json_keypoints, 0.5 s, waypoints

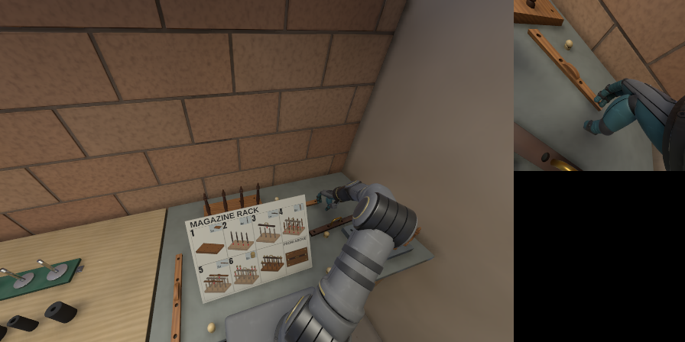R 469 -328 82, 0 0 -100, 100 9 0, 38, tips 12 15 104, 20 65 105, 5 65 105. Base. Camera 23 134 720, 76 -22 -61, -28 -96 0
{"arm": {"points": [468.6, -327.8, 202.0, 439.8, -330.2, 82.0, 497.3, -325.2, 82.0], "thumb": [12.3, 14.6, 104.3], "index": [19.6, 64.8, 105.3], "middle": [5.1, 64.9, 104.7]}, "base": [0.0, 0.0, 0.000]}

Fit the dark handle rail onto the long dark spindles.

{"arm": {"points": [430.2, -323.9, 229.6, 403.5, -347.8, 111.5, 461.0, -342.6, 111.5], "thumb": [12.4, 14.3, 104.3], "index": [19.5, 64.9, 105.3], "middle": [5.0, 64.9, 104.7]}, "base": [0.7, 0.0, 0.000]}
